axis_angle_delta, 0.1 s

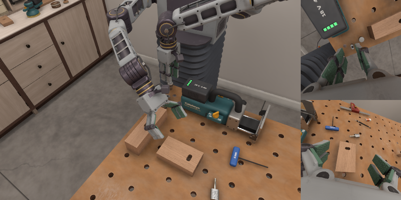R 708 261 152, 16 71 -69, 99 -16 7, 112. L 472 118 159, -1 1 -100, 99 -14 -1, 34. Camera 1087 494 741, -55 -45 -71, -55 83 -9

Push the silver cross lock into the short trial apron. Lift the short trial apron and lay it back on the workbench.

right position: 1.2 1.9 -0.6; rotation: 0.64 0.39 -0.66 6.8
left position: 0.3 -1.2 -1.9; rotation: -0.16 -0.12 0.98 3.6
